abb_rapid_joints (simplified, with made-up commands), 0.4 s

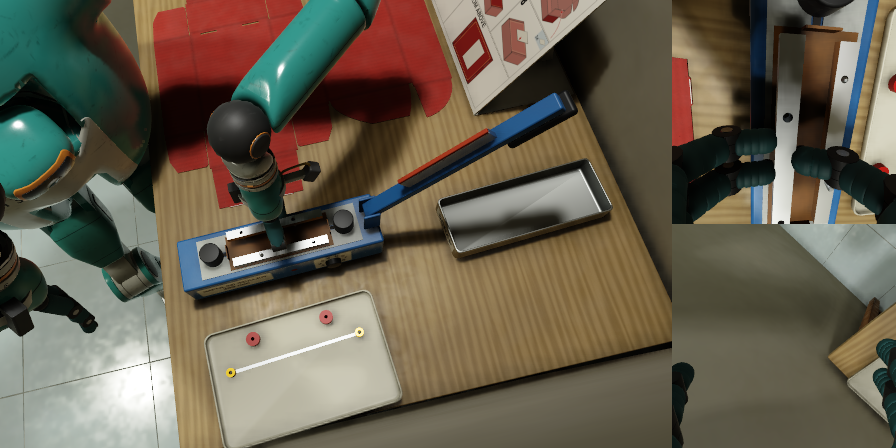R joints 121 41 -83 110 101 -107 -18, 391 -91 285, 20 -43 -88, -27 84 -48, 126, tips 0 -75 146, 12 74 147, -12 74 147. L joints 62 76 -58 135 -106 81 52, 350 228 88, 13 -5 -99, 92 -36 13, 8, tips 0 13 129, 12 -12 131, -12 -12 130. Torso joints 474. Base. Camera 643 172 829, -30 17 -94, 58 81 -5
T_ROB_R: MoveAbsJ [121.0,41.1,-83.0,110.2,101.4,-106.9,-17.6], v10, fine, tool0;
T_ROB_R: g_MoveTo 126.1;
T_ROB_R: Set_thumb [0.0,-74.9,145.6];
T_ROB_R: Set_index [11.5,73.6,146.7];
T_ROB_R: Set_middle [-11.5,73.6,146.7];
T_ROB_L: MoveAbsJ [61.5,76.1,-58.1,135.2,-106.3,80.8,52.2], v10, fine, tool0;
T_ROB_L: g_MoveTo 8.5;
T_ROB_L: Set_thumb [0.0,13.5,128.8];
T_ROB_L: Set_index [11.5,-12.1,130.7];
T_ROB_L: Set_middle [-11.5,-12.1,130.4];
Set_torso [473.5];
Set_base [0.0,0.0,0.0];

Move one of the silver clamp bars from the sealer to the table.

T_ROB_R: MoveAbsJ [121.0,41.1,-83.0,110.2,101.4,-106.9,-17.5], v10, fine, tool0;
T_ROB_L: MoveAbsJ [62.1,79.5,-56.0,137.6,-102.8,81.0,51.8], v60, fine, tool0;
T_ROB_L: g_MoveTo 0.0;
T_ROB_L: Set_thumb [0.0,8.1,125.7];
T_ROB_L: Set_index [11.5,-7.4,128.2];
T_ROB_L: Set_middle [-11.5,-7.6,128.0];
Set_base [-0.1,0.0,0.0];
